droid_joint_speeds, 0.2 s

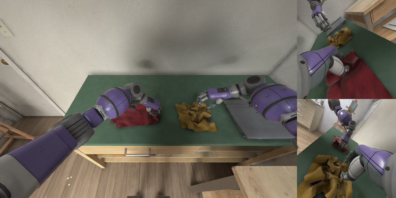R joints 50 50 -40 59 113 -77 -90, 466 -306 235, 6 25 -97, 21 94 26, 36, tips 15 21 124, 21 72 125, 4 72 125, -13 73 122. L joints 54 12 -56 61 75 -63 -62, 464 -29 147, 0 -1 -100, -1 100 -1, 0, tips 17 -50 119, 21 -63 125, 4 -60 124, -12 -57 122. Torso joints 533. Base. Head 0 49. Camera 88 -1 718, 66 0 -75, 0 -100 0

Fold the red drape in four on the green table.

[0.00, 0.00, 0.00, 0.00, 0.00, 0.00, 0.00, 0.63, 0.000, 0.000, 0.000, 0.000, 0.000, 0.000, 0.000, 0.000, 0.000, 0.000, 0.000, 0.000, 0.00, 0.00, 0.00, 0.00, 0.00, 0.00, 0.00, 1.00, 0.000, -0.008, -0.003, 0.000, 0.000, 0.000, 0.000, 0.000, 0.000, 0.000, 0.000, 0.000, 0.000, 0.000, 0.000, 0.00, 0.00, 0.00]
